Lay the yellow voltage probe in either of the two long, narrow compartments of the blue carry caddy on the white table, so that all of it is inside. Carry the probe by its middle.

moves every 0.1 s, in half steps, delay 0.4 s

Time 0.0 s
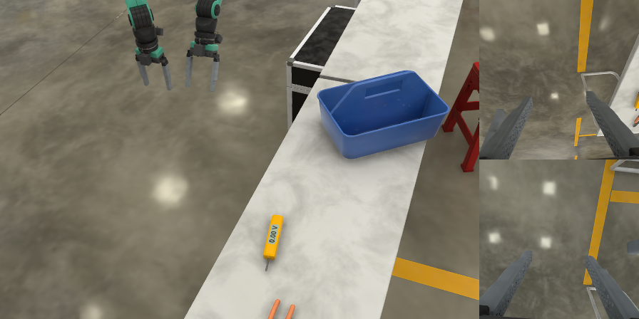C544 R415730586500600500591500459080e401624626 L451729577480588456591500459080e484641650

hold
B504500502
B515499507
B529497513
B543496519
B554496524
B562496528
B565495530
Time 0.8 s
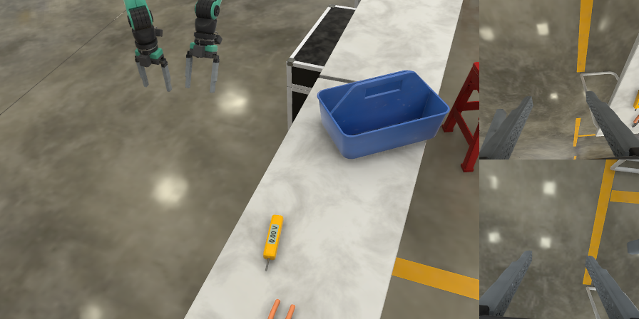C544 R414730583500600500592500460080e400624624 L450729574481588456592500460080e483641649

B563495529
B557495526
B548496522
B536497516
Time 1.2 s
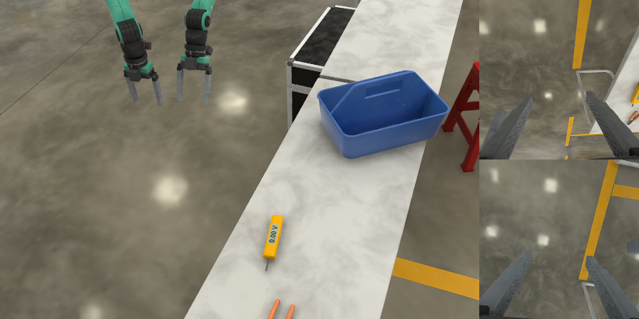C544 R408730562500600500594500466080e392625604 L445729555484588455594500467080e473641634

B521499510
hold
hold
hold
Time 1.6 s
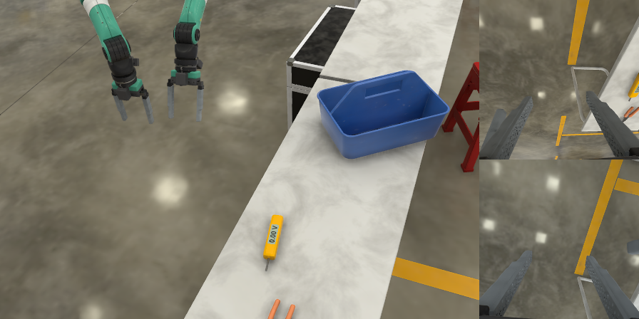C544 R404730540500600500596500473080e385624580 L441729537487588454596500473080e463641616

hold
hold
L501502478500500500480
L503504453
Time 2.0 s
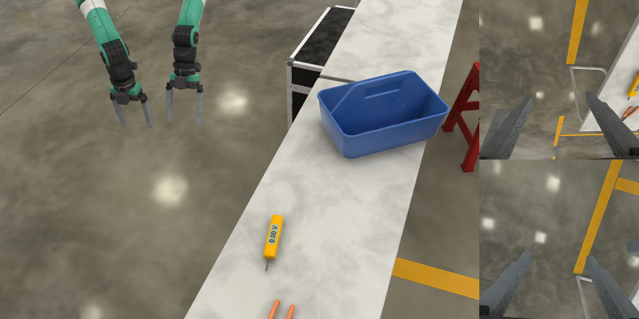C544 R404730537500600500597500474080e384624574 L441729534488588454597500474080e461641612

L508506417501498497500
L514504392
L523498376501496497500
L532490371
L539482373499498498500
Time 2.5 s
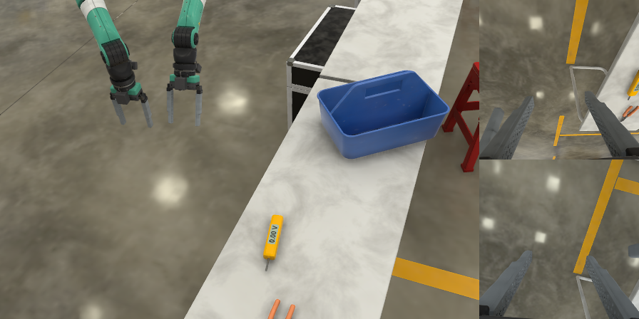C544 R404730537500600500597500474080e384624575 L441729532488588454597500474069e460641610

L546476374499498496500
L551468379
L557462381
L563456388499498498500
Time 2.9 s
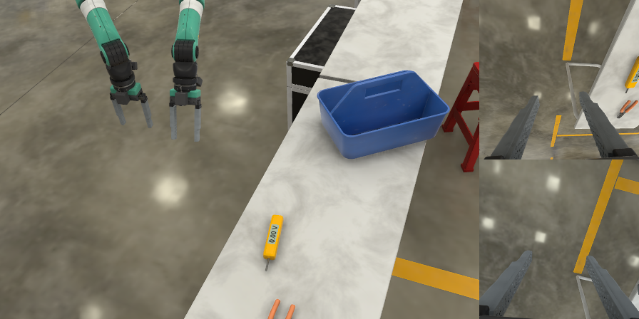C544 R404730537500600500597500474080e384624575 L444729513489588454597499476060e456643593

L569450394
L574444401499498498500
L578440406
L581436411497500497500
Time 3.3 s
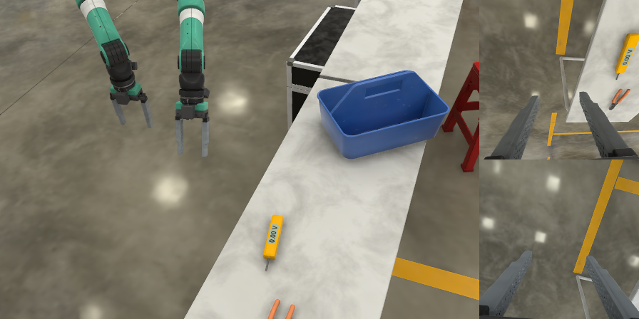C544 R404730537500600500597500474080e384624575 L452725492491588453597498477060e457641574

L586432418
L589426425
L590422431497500499500
L591420437497500499500
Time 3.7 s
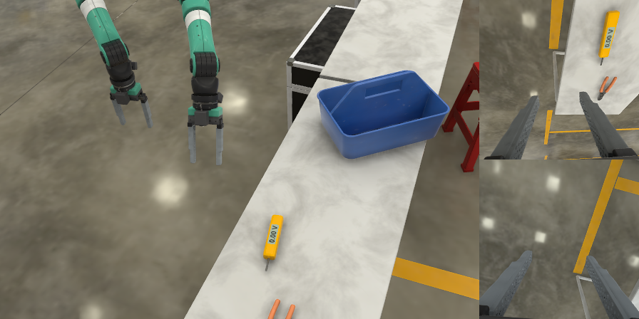C544 R404730537500600500597500474080e384624575 L464716475491588453597497477060e461634558

L593418445497500497500
L593414451497500497500
L590414461497500497500
L578424469
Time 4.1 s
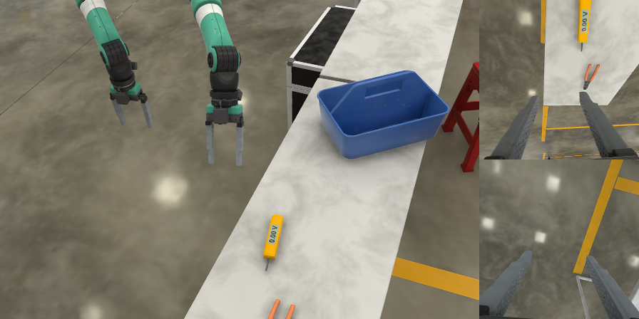C544 R404730537500600500597500474080e384624575 L478704462492587452597496477060e469625545

L561440479497500499500
L538464487
hold
hold
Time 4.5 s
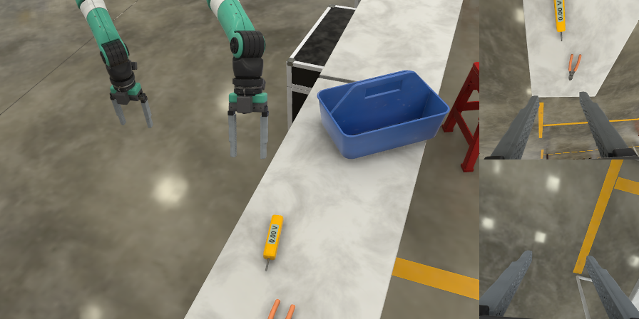C544 R404730537500600500597500474080e384624575 L494690453493586450597494477060e478614537

hold
L500500500
hold
R500502500
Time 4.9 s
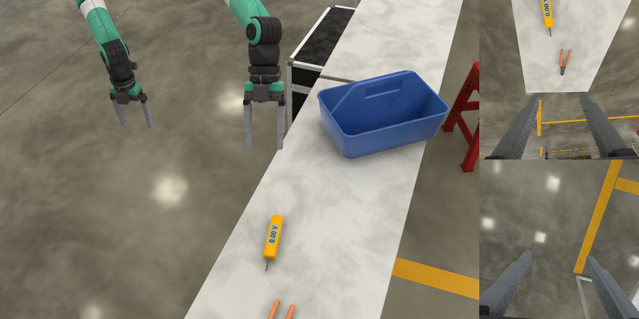C544 R404730537500600500597500474080e384624575 L502682451494586449597493477060e483606534

R500506500e500506500 L500506500e498514505
R500514500e500516500 L500514500e499522504
R500524500e499528503 L500524500e499532503
R500532500e498534501 L500534500e501536502
R500542500e500542500 L500542500e500544500
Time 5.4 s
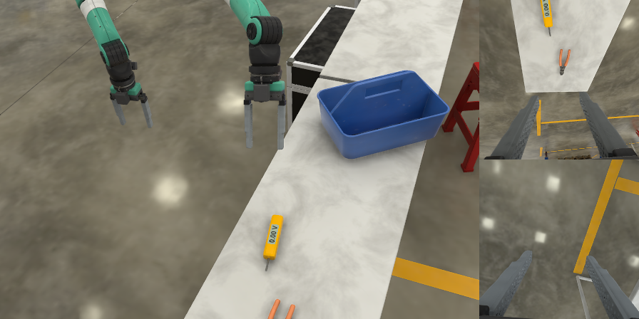C544 R404730537500600500597500474080e384624575 L502682451494586449597493477060e483606533

R500550500e502544495 L500552500e500548500
R500560500e506544492 L500558500e502546495
R501566497e506548492 L500566500e505540490
R501570497e501554497 L500570500e504536488
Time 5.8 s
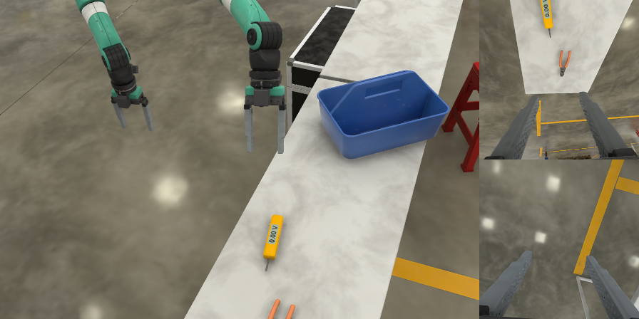C544 R404734537500600500597500474080e384628575 L502687451494586449597493477060e483610534

R500568500e500560500 L500568500e504544492
R501564497e500560500 L502560499e501556497
R501562497e500560500 L501558497e500560500
R501562497e500558500 L501558497e499562503
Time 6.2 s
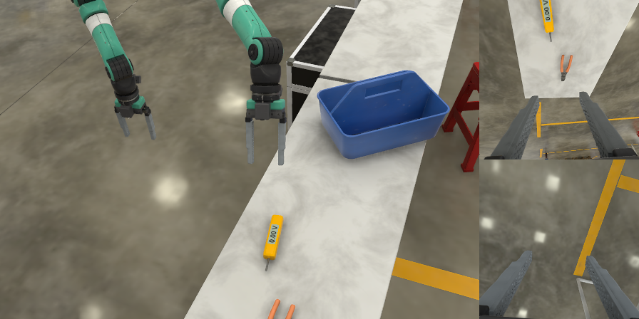C544 R404744537500600499597500474080e384635574 L502697451494586449597494477060e483618533

R501564497e499560503 L500562500e500556500
R502564499e499560503 L500562500e500558500
R501564497e499560503 L500562500e500558500
R501564497e500560500 L501560497e500558500
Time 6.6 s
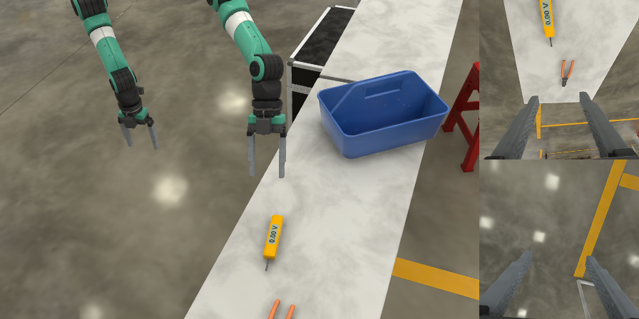C544 R404754537501600499597499474080e384645573 L502707451494586449597493477060e484626532

R501560497e500558500 L499558498e499564503
R501560497e500558500 L499558498e499564503
R501560497e500558500 L500558500e499562503
R501564497e500558500 L500560500e500558500
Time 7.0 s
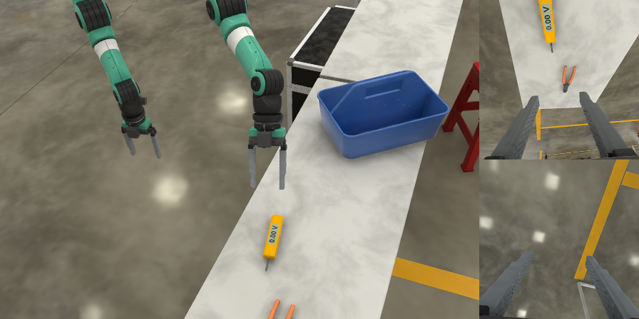C544 R404764538501600499597499474080e384655574 L502717451494586449597493477060e484636532

R501564497e500560500 L502562499e500558500
R501564497e499560503 L502562499e500558500
R501564497e499560503 L500562500e500560500
R502562499e500560500 L500560500e500560500
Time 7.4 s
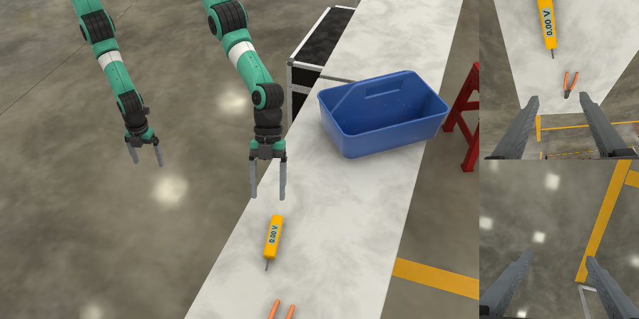C544 R404774537500600499597499474080e384665573 L502727451494586449597493477060e483646532

R501562497e500558500 L500558500e501562502
R501560497e500558500 L500558500e499562503
R501562497e500560500 L502560499e500560500
R501564497e499560503 L500562500e500558500
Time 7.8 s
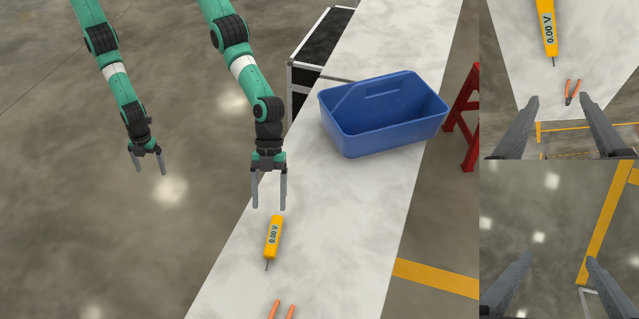C544 R404784537501600499597499474080e384675574 L502737451494586449597493477060e484656532

R501564497e499560503 L499562498e500558500
R501564497e500560500 L499560498e500560500
R501562497e500558500 L499560498e500560500
R501562497e500558500 L502558499e499562503
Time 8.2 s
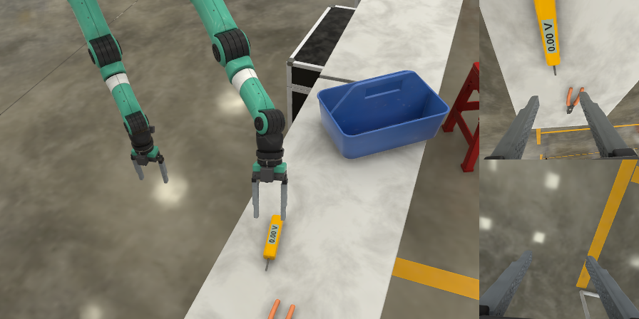C544 R404794537501600499597499474080e384685573 L502747451494586449597493477060e484666532

R501560497e500558500 L502558499e499564503
R502560499e500558500 L502558499e499564504
R501558497e500558500 L500556500e498570507
R501552497e496566508 L500550500e496580512
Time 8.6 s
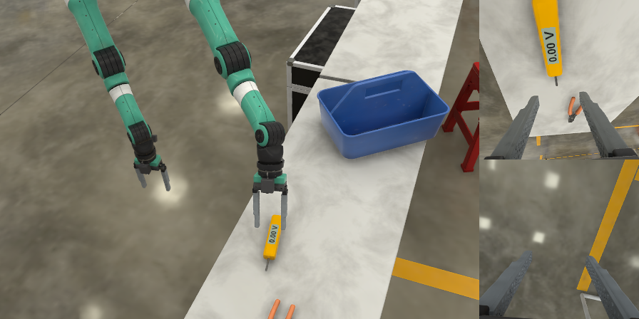C544 R404804537501600499597499474080e384695573 L502757451494586449597493477060e483676532

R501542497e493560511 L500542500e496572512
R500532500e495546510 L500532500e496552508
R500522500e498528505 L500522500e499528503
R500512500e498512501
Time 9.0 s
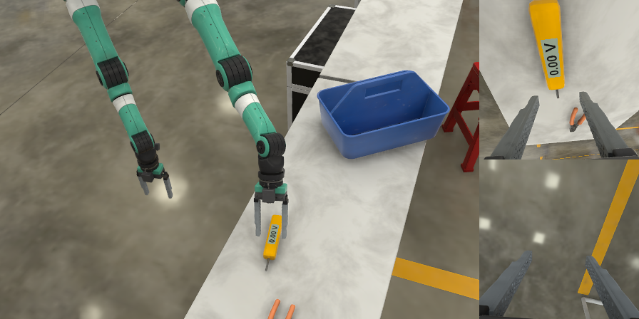C544 R404814537500600499597500474080e384705573 L502767451494586449597493477060e483686533

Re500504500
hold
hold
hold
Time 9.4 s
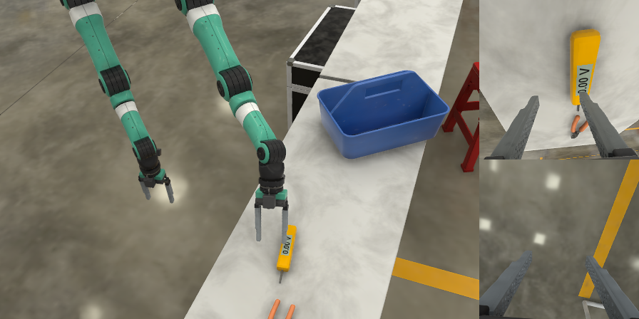C544 R404819537500600500597500474080e384714575 L502772451494586449597493477060e483696534

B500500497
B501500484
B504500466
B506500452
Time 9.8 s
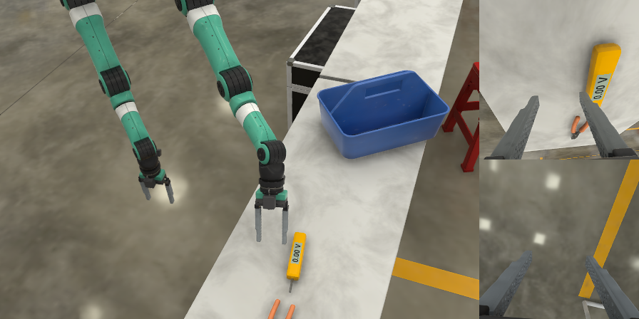C544 R404819537500600500597500474080e384714575 L502772451494586449597493477060e483696534

B507500448
B505500456
B502500474
hold
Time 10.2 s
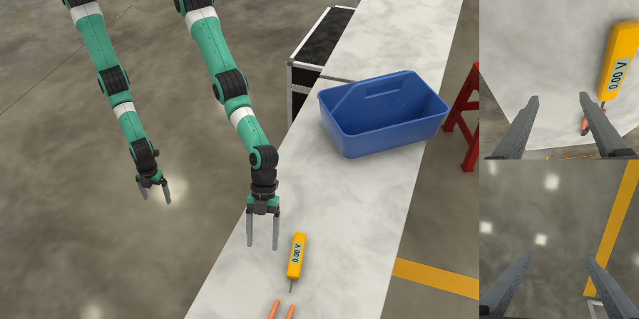C544 R400819537500600500595500468080e382714575 L492772445491586450595493471060e480696530

hold
hold
hold
hold
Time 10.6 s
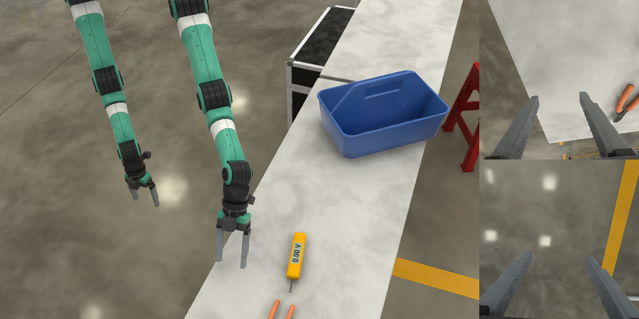C544 R391819536500600500591500459080e378714577 L473772434485586451592493461060e469696520

hold
L523494501498498501495
L548490501496496500500
L584482505494492501500
L608476506491490500500
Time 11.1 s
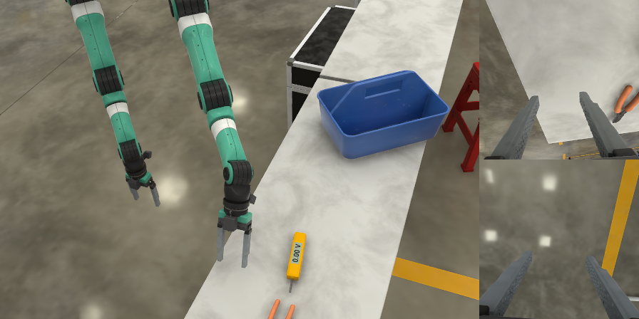C544 R392819536500600500591500459080e378714577 L474772435486586451592493461060e469696520

L623470509489488501500
L629468512488488499500
L629468519487486498500
L624470524487486498500
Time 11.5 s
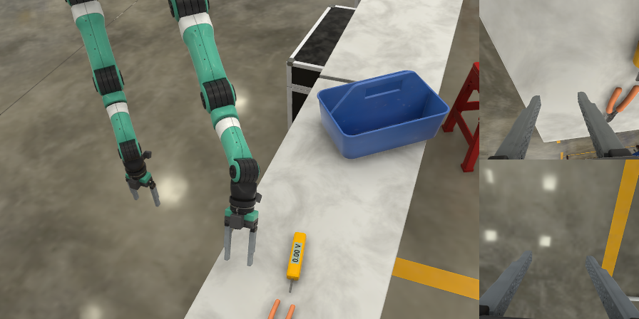C544 R392819536500600500591500459080e378714577 L481771435486585449593493463055e472696521

L605476523490488499500
L583480519492492498500
L551486511495496498500
hold
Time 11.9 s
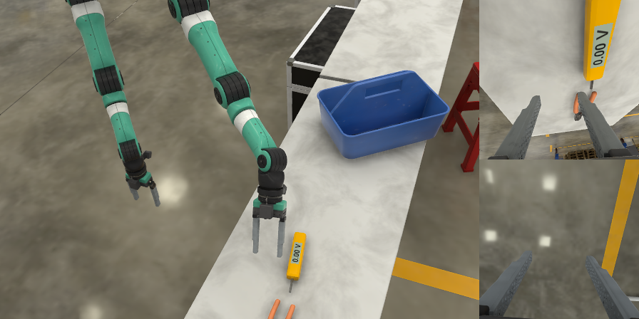C544 R392819536500600500591500459080e378714577 L501766437490581443595491470055e483694524

L508500502
hold
hold
hold
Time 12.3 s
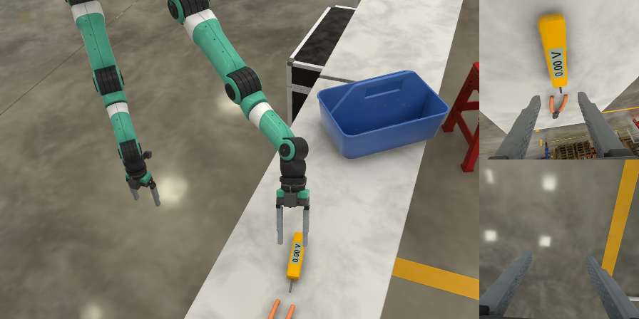C544 R392819536500600500591500459080e378714577 L517762440494578438596489476055e489693527

hold
R500504500e500504500 L498504501e496510502
R500516500e500516500 L498518501e496524502
R500536500e502528495 L498536501e498536501
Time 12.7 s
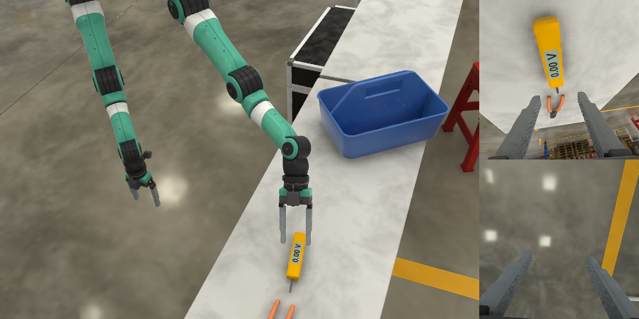C544 R392819536500600500591500459080e378714577 L518762441494578438596488476055e490692527

R500554500e503538489 L500554500e502538495
R500566500e504548491 L502564499e504538491
R501568497e502554495 L502566499e505542493
R500566500e500558500 L502564499e501552497
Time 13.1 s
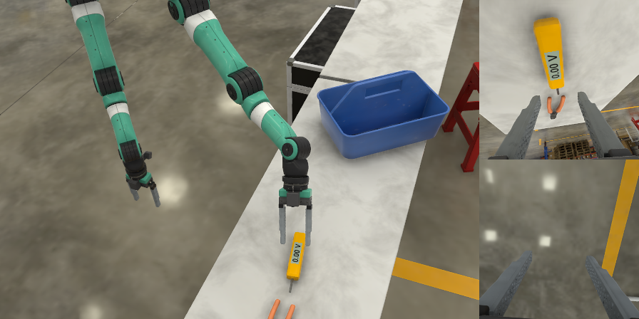C544 R392821536500600500591500459080e378715577 L517763441494578438596489476055e490693527

R501554497e499562503 L500552500e496572505
R501536497e497556511 L500534500e493566508
Re497536511 L500516500e495542507
hold
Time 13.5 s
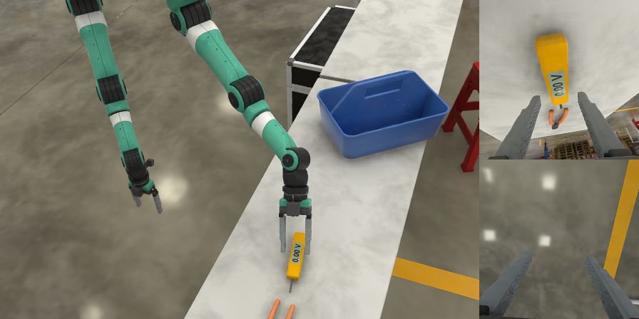C544 R392831537500600499591499459080e379722575 L517774441494578438596489476055e491700526

hold
hold
L500502500500500500460
L500500500500500500460
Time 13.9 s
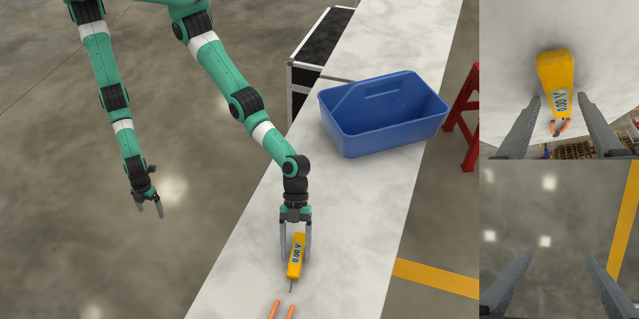C544 R392837536500600500591500459080e378731576 L517779441494578438596489476055e490710527

L500500500500500500460
L500500500500500500462
hold
hold
L500500500
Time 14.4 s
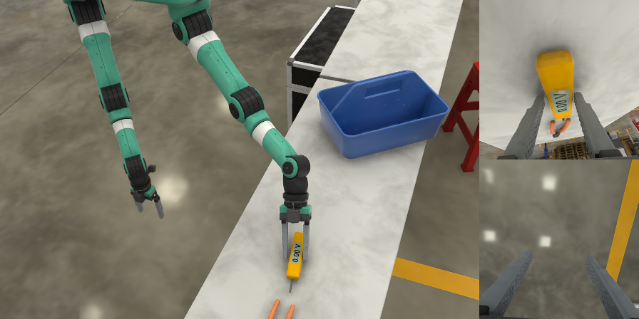C544 R392837536500600500591500459080e378732577 L518779441494578438596489476038e490710527

R500492500e500490500 L500492500e498492501
R500476500e500474500 L500478500e498478501
R500456500e497468511 L500458500e496466502
R500440500e499452503 L499440498e496462505
R501430502e502438495 L500430500e495460507
R499432503e503432489 L500430500e496454505
